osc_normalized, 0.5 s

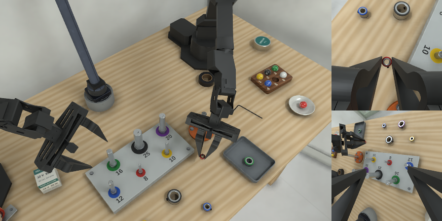R 301 -163 219, 32 50 -80, 24 -86 -45, 66. L 410 103 55, 20 -47 -86, -91 -42 1, 15. Camera 668 -260 807, -47 40 -79, 65 76 0

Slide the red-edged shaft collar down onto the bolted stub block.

[-0.009, -0.175, -0.005, -0.002, 0.001, -0.070, -1.00, -0.206, -0.385, 0.211, 0.003, -0.012, -0.495, 0.67]
